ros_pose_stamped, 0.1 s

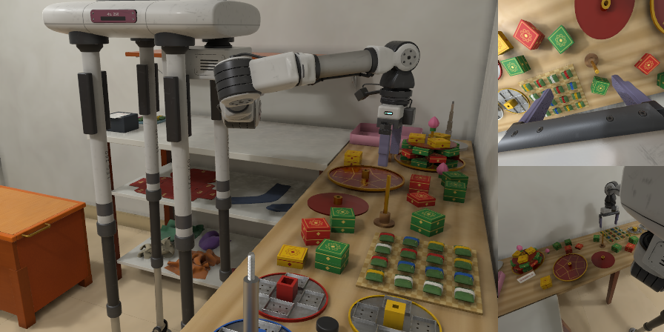R 662 -167 193, 0 -1 -100, 20 98 -1, 110. Base. Camera 654 -1218 479, -29 91 -30, 95 31 1
pose: {position: {x: 0.6615, y: -0.1671, z: 0.1935}, orientation: {x: -0.100, y: -0.995, z: 0.004, w: 0.001}}
gripper: {position: 0.1100}
base: {forward: 0.0000, left: 0.0000, turn_left: 0.000}

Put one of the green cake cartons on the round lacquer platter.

pose: {position: {x: 0.6948, y: -0.1563, z: 0.1663}, orientation: {x: -0.178, y: -0.984, z: 0.002, w: 0.000}}
gripper: {position: 0.0700}
base: {forward: -0.0001, left: -0.0001, turn_left: 0.000}
